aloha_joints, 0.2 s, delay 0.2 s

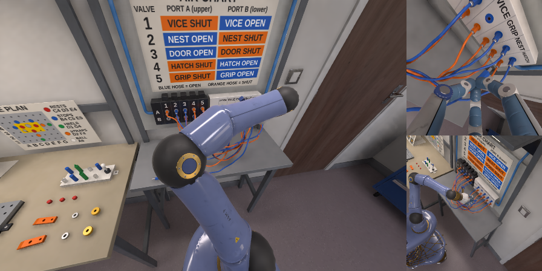R joints 121 -38 60 113 73 65 -6, 503 -179 268, 70 -15 -70, 17 -92 36, 2, tips 0 -6 147, 8 5 147, -8 7 148. Torso joints 424. Base. Head -10 41. Camera 23 136 617, 74 -13 -66, -18 -98 0
[2.107, -0.664, 1.050, 1.974, 1.278, 1.138, -0.104, 0.01, 0.000, -0.006, 0.147, 0.008, 0.005, 0.147, -0.008, 0.007, 0.148, 0.424, 0.000, 0.000, 0.000, -0.176, 0.717]

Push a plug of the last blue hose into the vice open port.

[2.206, -0.593, 1.304, 1.826, 1.328, 1.132, -0.177, 0.00, 0.000, 0.005, 0.141, 0.007, 0.004, 0.147, 0.006, -0.004, 0.139, 0.425, 0.000, 0.000, 0.000, -0.176, 0.717]
